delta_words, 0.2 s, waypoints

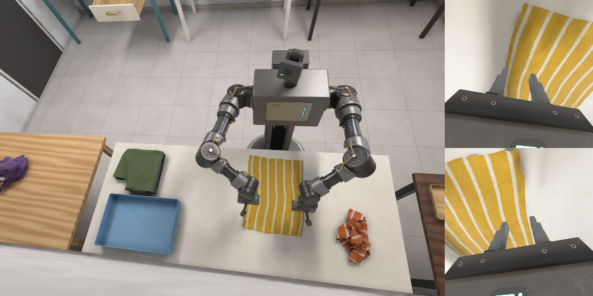R -20 1379 313, 1 100 4, -99 0 13, 44. L 248 1379 267, 1 100 4, -99 0 13, 44. Base. Camera 2270, -11 90 43, 99 12 0

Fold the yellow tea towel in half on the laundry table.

R left 4 down 4 near 40 tipnear 2 tipleft 1 L left 7 down 4 near 39 tipnear 2 B500500500
